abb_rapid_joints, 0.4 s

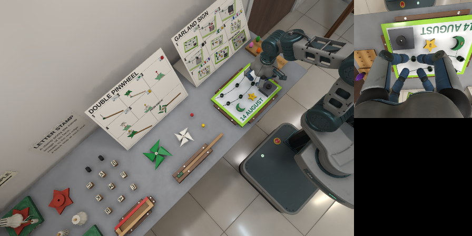R joints 106 -15 4 122 0 54 -42, 8 -465 90, 0 0 -100, 65 -76 0, 36, tips 0 -27 157, 26 0 157, 0 27 156, -27 0 156. Torso joints 519. Base. Camera 561 -276 1040, -14 -31 -94, -74 67 -11
MoveAbsJ [105.7,-14.5,3.7,122.2,0.4,54.2,-42.3], vmax, fine, tool0;
g_MoveTo 35.5;
Set_thumb [0.0,-27.4,156.6];
Set_index [26.3,0.0,156.5];
Set_middle [0.0,27.2,156.3];
Set_ring [-27.0,0.0,156.3];
Set_torso [519.3];
Set_base [0.0,0.0,0.0];

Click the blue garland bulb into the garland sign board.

MoveAbsJ [114.4,-11.6,18.0,102.9,0.6,59.1,-54.2], vmax, fine, tool0;
g_MoveTo 37.4;
Set_thumb [0.0,-28.4,157.6];
Set_index [28.3,0.0,157.5];
Set_middle [0.0,28.2,157.3];
Set_ring [-28.0,0.0,157.3];
Set_base [-0.1,0.0,0.0];
